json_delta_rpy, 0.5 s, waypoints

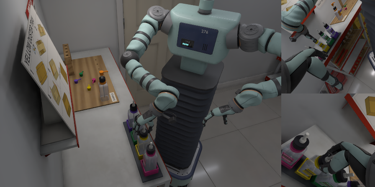R 526 -51 170, 0 0 -100, 63 -77 0, 30, tips 13 17 104, 18 60 105, 4 60 105. L 337 211 182, 0 0 -100, -50 87 0, 81, tips 13 10 103, 18 -89 104, 3 -90 105. Base. Camera 1042 192 879, -68 -34 -65, -46 89 1

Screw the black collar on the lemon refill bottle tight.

{"right": {"position": {"x": 0.0, "y": 0.0, "z": 0.2}, "rotation": {"roll": -0.1, "pitch": 0.1, "yaw": 5.4}, "grip": 0.44, "thumb": {"thumb_x": -0.1, "thumb_y": -3.2, "thumb_z": 0.1}, "index": {"index_x": 0.7, "index_y": 3.7, "index_z": 0.1}, "middle": {"middle_x": 0.4, "middle_y": 3.4, "middle_z": -0.2}}, "left": {"position": {"x": 0.1, "y": 0.3, "z": -0.1}}}
